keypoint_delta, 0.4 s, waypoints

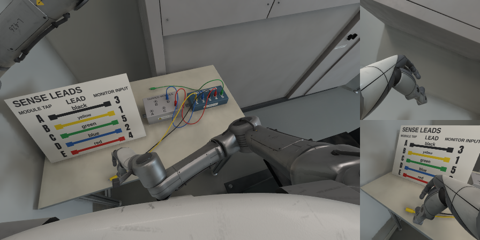R -245 627 161, -46 86 -24, -49 -1 87, 14, tips 16 30 122, 18 72 124, 7 47 80, -11 44 71. L -322 147 546, -55 70 45, -8 49 -87, 13, tips 16 -30 122, 18 -71 124, 6 -47 80, -11 -44 71. Base. Head -7 58. Camera 696, 0 85 53, 100 0 0

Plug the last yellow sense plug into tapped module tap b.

R498547501492490488488491496t500500500i500500500m500500500r500500500 L499500500500503496501499504t500501500i500500500m500500500r500499500 B500500500 E500500
